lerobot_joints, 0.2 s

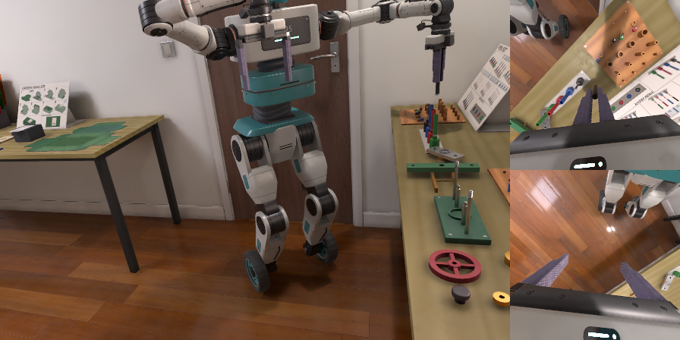R joints 121 50 -98 113 -66 97 -117, 388 -209 1076, 0 0 -100, 0 100 0, 128. L joints 62 96 -62 101 93 -90 19, 341 542 941, 0 1 -100, -23 97 1, 13. Torso joints 359. Base. Camera 1389 -687 1264, -86 34 -39, 42 90 -13
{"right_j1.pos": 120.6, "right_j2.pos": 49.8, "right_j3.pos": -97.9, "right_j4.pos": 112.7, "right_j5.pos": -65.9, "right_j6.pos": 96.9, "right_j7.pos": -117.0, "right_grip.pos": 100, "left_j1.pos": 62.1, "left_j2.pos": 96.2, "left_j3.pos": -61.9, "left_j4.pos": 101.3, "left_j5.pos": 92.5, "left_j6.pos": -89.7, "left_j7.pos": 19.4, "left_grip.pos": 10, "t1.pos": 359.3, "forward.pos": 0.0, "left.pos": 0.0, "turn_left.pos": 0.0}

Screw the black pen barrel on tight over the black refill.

{"right_j1.pos": 120.6, "right_j2.pos": 49.9, "right_j3.pos": -97.9, "right_j4.pos": 112.7, "right_j5.pos": -65.9, "right_j6.pos": 96.8, "right_j7.pos": -117.0, "right_grip.pos": 100, "left_j1.pos": 62.4, "left_j2.pos": 92.3, "left_j3.pos": -59.7, "left_j4.pos": 105.5, "left_j5.pos": 91.9, "left_j6.pos": -92.6, "left_j7.pos": 30.1, "left_grip.pos": 0, "t1.pos": 359.3, "forward.pos": -0.3, "left.pos": -0.1, "turn_left.pos": 0.0}
